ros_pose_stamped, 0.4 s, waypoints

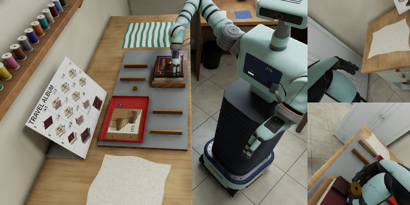R 345 -320 1014, 0 1 -100, 73 68 0, 22, tips 11 21 104, 20 56 106, 4 56 105. L 497 259 1205, 0 0 -100, -100 0 0, 81, tips 13 10 103, 18 -89 104, 3 -90 105. Base. Camera 903 391 1798, -32 -58 -75, -82 56 -8
right_pose: {position: {x: 0.3446, y: -0.3201, z: 1.0141}, orientation: {x: -0.398, y: -0.918, z: -0.002, w: 0.003}}
right_gripper: {position: 0.0225}
right_thumb: {thumb_x: 0.0111, thumb_y: 0.0213, thumb_z: 0.1044}
right_index: {index_x: 0.0200, index_y: 0.0565, index_z: 0.1057}
right_middle: {middle_x: 0.0043, middle_y: 0.0563, middle_z: 0.1049}
left_pose: {position: {x: 0.4970, y: 0.2595, z: 1.2051}, orientation: {x: 0.708, y: -0.707, z: 0.000, w: 0.001}}
left_gripper: {position: 0.0806}
left_thumb: {thumb_x: 0.0127, thumb_y: 0.0103, thumb_z: 0.1033}
left_index: {index_x: 0.0178, index_y: -0.0890, index_z: 0.1043}
left_middle: {middle_x: 0.0035, middle_y: -0.0895, middle_z: 0.1052}
base: {forward: 0.0000, left: 0.0000, turn_left: 0.000}

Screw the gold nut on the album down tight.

right_pose: {position: {x: 0.3446, y: -0.3208, z: 1.0133}, orientation: {x: -0.096, y: -0.995, z: -0.002, w: 0.001}}
right_gripper: {position: 0.0372}
right_thumb: {thumb_x: 0.0121, thumb_y: 0.0142, thumb_z: 0.1044}
right_index: {index_x: 0.0198, index_y: 0.0638, index_z: 0.1058}
right_middle: {middle_x: 0.0048, middle_y: 0.0644, middle_z: 0.1049}
left_pose: {position: {x: 0.4969, y: 0.2592, z: 1.2052}, orientation: {x: 0.708, y: -0.707, z: 0.000, w: 0.001}}
